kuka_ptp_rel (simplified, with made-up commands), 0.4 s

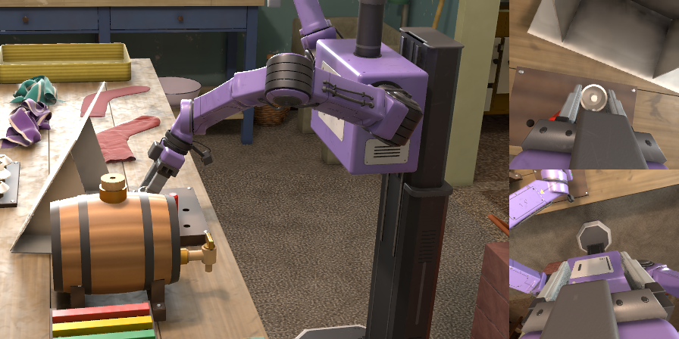R joints 161 20 79 81 96 147 -171, 290 -42 500, 0 0 -100, 0 -100 0, 94. L joints 117 18 51 98 -84 -60 101, 583 54 66, 50 -1 -87, -1 -100 0, 45. Torso joints 658. Camera 777 1874 874, -22 -90 -38, -97 22 4

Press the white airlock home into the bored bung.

R: PTP_REL {A1 0.04, A2 0.04, A3 0.06, A4 0.08, A5 0.04, A6 -0.02, A7 0.09}
L: PTP_REL {A1 4.26, A2 1.35, A3 1.54, A4 0.81, A5 5.87, A6 -2.45, A7 -3.04}
L: GRIP(39.5)
